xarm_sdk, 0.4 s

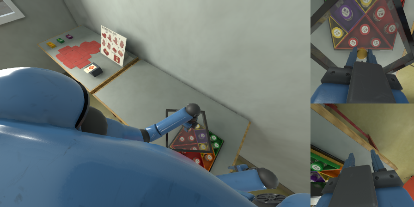R 241 -452 57, 0 0 -100, -83 -56 0, 50. L 375 -97 131, -8 -18 -98, -91 42 0, 31. Base. Camera 91 27 850, 45 20 -87, 41 -91 0
right.set_servo_cartesian([240.5, -451.8, 56.8, -180.0, -0.1, -56.0])
right.set_gripper_position(455)
left.set_servo_cartesian([375.5, -97.4, 131.5, 180.0, -11.6, -114.6])
left.set_gripper_position(283)
base.move(0.0, 0.0, 0.0)

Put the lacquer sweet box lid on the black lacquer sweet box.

right.set_servo_cartesian([240.3, -451.8, 56.8, -179.9, -0.1, -56.0])
left.set_servo_cartesian([337.3, -194.3, 128.1, 180.0, -11.7, -144.8])
left.set_gripper_position(3)
base.move(0.0, -0.1, 0.0)
